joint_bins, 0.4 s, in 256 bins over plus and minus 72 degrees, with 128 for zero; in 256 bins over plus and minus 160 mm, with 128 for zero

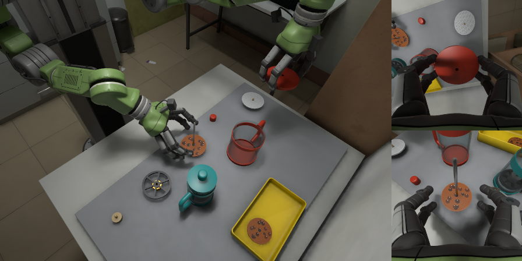R joints -13 -40 90 60 41 -77 87, 568 -9 59, 59 45 -67, 60 -80 0, 88, tips 18 -52 147, 18 52 147, -18 52 146, -18 -52 147. L joints 3 61 42 14 70 -159 -39, 674 233 214, 0 0 -100, 26 97 0, 74, tips 18 46 147, 18 -44 147, -18 -46 147, -18 45 147. Torso joints 683. Base. Camera 825 -265 600, -39 44 -81, 71 70 4

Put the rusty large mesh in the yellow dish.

125 137 123 121 125 132 128 177 128 128 128 128 128 128 128 128 128 128 128 128 128 128 128 128 128 128 128 119 128 128 128 128 128 128 128 129 128 128 128 128 128 128 128 128
